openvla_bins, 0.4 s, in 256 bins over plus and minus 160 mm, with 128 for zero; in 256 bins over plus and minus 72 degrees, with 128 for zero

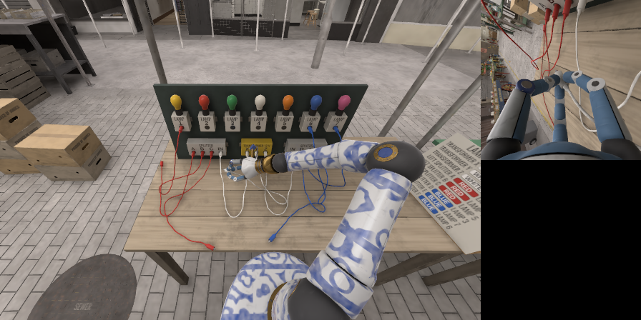R -44 48 820, -78 15 61, 49 74 45, 10, tips 0 -10 146, 14 5 147, -14 5 147. Base. Head 0 46. Camera 774, 0 -70 -72

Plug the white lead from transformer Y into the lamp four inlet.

160 74 137 128 160 161 0 128 128 128 128 128 128 128 128 128 128 128 128 128 128
